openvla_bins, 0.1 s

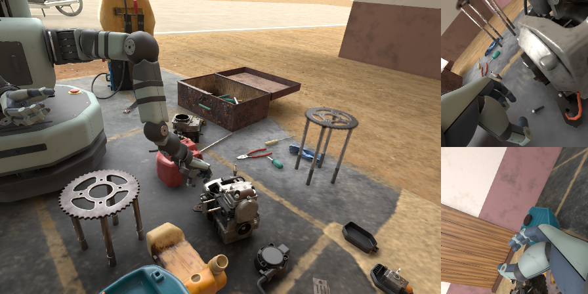R -359 -96 557, 97 -20 -11, 9 79 -61, 34, tips 13 16 105, 19 63 105, 6 62 105, -9 34 55. L -69 131 943, 0 90 44, -82 25 -52, 20, tips 13 -13 91, 14 -55 92, 5 -37 62, -9 -34 55. Camera 646, 6 -86 -51

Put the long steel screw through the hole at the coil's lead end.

128 128 128 128 128 128 106 128 128 128 128 128 128 128 128 128 128 128 128 128 134 132 128 128 128 34 128 125 127 128 128 128 128 128 128 128 128 128
